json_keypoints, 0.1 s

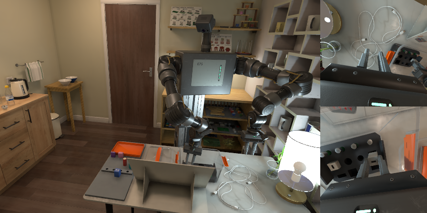R 301 -131 79, 9 -17 -98, -29 -95 13, 26. L 448 158 233, 8 -5 -100, -23 -97 3, 26. Base. Camera 1248 -516 838, -92 18 -36, 18 98 3
{"right": {"points": [290.2, -111.5, 197.1, 307.5, -109.5, 76.2, 294.2, -153.2, 82.4]}, "left": {"points": [438.7, 164.1, 352.2, 443.2, 135.7, 233.4, 453.7, 180.6, 232.0]}, "base": [0.0, 0.0, 0.000]}

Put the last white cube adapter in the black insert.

{"right": {"points": [290.4, -111.5, 194.0, 304.0, -121.4, 74.8, 298.0, -141.3, 77.6]}, "left": {"points": [438.6, 163.9, 352.3, 443.1, 135.6, 233.5, 453.6, 180.5, 232.1]}, "base": [0.0, -0.1, 0.000]}
